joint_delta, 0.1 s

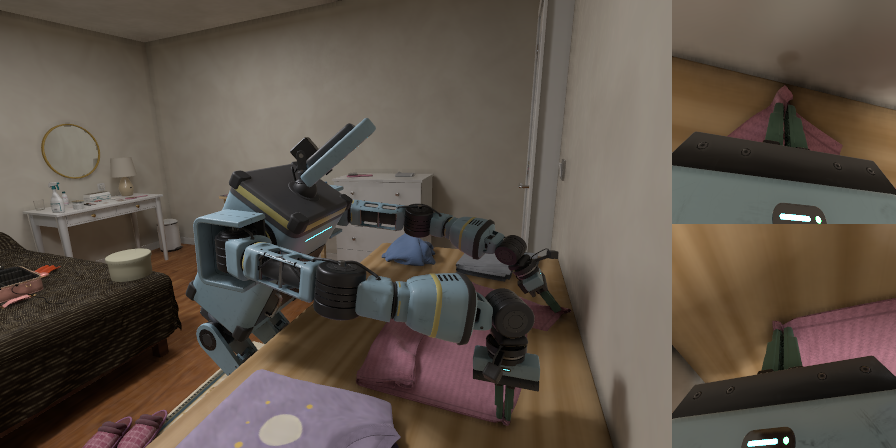R joints 119 21 -97 42 -87 81 -68, 699 -263 797, 3 -1 -100, -100 0 -3, 3. L joints 118 14 -103 35 81 -44 29, 828 228 811, 62 0 -79, 0 -100 -1, 5. Torso joints 330. Base. Camera 680 -947 1333, -41 88 -24, 91 42 -4

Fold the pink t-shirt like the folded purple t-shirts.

R509527499554491488529503 L530536495576487469539502
